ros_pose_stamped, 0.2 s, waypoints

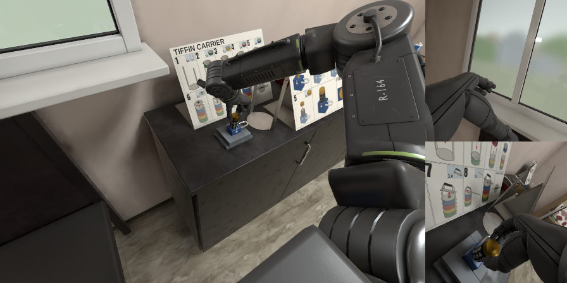R 528 -387 106, 0 0 -100, 22 -98 0, 30, tips 12 18 104, 20 59 105, 6 60 105, -8 34 51, -18 33 45. L 339 359 528, 80 -39 -46, -57 -75 -34, 81, tips 13 10 103, 18 -89 104, 3 -89 105, -11 -90 102, -24 -88 86. Base. Head -32 46. Camera 120 -43 525, 59 -37 -72, -53 -85 0
right_pose: {position: {x: 0.5276, y: -0.3875, z: 0.1061}, orientation: {x: 0.994, y: 0.111, z: 0.000, w: 0.001}}
right_gripper: {position: 0.0295}
right_thumb: {thumb_x: 0.0118, thumb_y: 0.0176, thumb_z: 0.1044}
right_index: {index_x: 0.0202, index_y: 0.0593, index_z: 0.1051}
right_middle: {middle_x: 0.0056, middle_y: 0.0602, middle_z: 0.1053}
right_ring: {ring_x: -0.0080, ring_y: 0.0337, ring_z: 0.0506}
right_little: {little_x: -0.0180, little_y: 0.0334, little_z: 0.0452}
left_pose: {position: {x: 0.3386, y: 0.3585, z: 0.5281}, orientation: {x: 0.778, y: -0.353, z: 0.519, w: 0.018}}
left_gripper: {position: 0.0806}
left_thumb: {thumb_x: 0.0126, thumb_y: 0.0103, thumb_z: 0.1033}
left_index: {index_x: 0.0178, index_y: -0.0890, index_z: 0.1043}
left_middle: {middle_x: 0.0033, middle_y: -0.0895, middle_z: 0.1053}
left_ring: {ring_x: -0.0106, ring_y: -0.0901, ring_z: 0.1021}
left_little: {little_x: -0.0236, little_y: -0.0879, little_z: 0.0857}
base: {forward: 0.0000, left: 0.0000, turn_left: 0.000}
head: {pan: -0.558, tilt: 0.804}

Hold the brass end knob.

right_pose: {position: {x: 0.5286, y: -0.3872, z: 0.1065}, orientation: {x: 0.993, y: 0.116, z: -0.001, w: 0.001}}
right_gripper: {position: 0.0320}
right_thumb: {thumb_x: 0.0119, thumb_y: 0.0160, thumb_z: 0.1036}
right_index: {index_x: 0.0192, index_y: 0.0607, index_z: 0.1044}
right_middle: {middle_x: 0.0056, middle_y: 0.0611, middle_z: 0.1046}
right_ring: {ring_x: -0.0081, ring_y: 0.0337, ring_z: 0.0507}
right_little: {little_x: -0.0177, little_y: 0.0334, little_z: 0.0457}
left_pose: {position: {x: 0.3389, y: 0.3587, z: 0.5278}, orientation: {x: 0.778, y: -0.353, z: 0.519, w: 0.018}}
head: {pan: -0.556, tilt: 0.804}
